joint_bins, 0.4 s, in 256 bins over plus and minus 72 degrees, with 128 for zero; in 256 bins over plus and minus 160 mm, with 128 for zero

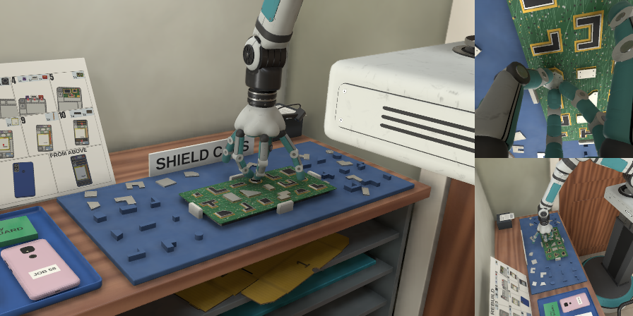R joints 16 58 96 1 26 -125, 575 -141 49, 0 0 -100, -33 94 0, 15, tips 0 -15 146, 89 -29 145, 9 12 146, -9 13 146, -90 -29 144. Torso joints 888. Base. Camera -129 623 474, 66 -66 -36, -69 -72 5

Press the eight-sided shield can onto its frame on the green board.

128 130 127 128 127 132 0 128 128 128 128 128 128 128 128 128 128 128 128 128 128 128 128 128 128 128
